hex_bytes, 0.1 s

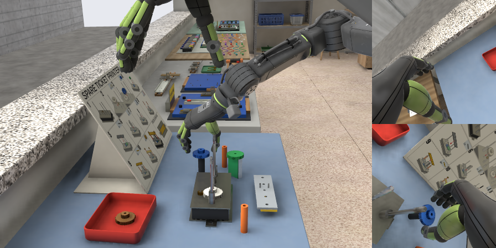R 26 429 1034, 3 97 26, -99 0 11, 53, tips 15 13 124, 21 81 126, 4 81 125, -12 81 122, -28 83 109. L -19 104 554, 0 100 0, 100 0 -5, 96, tips 15 12 123, 21 -106 124, 4 -106 125, -13 -107 122, -28 -104 102. Base. Camera 513, -1 33 94, 100 3 0

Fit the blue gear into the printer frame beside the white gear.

80B7FD83880C7F97FD737800800800800800800800800800800800800800800800800800800800800800000800800800800800800800800800800800800800800800800800800
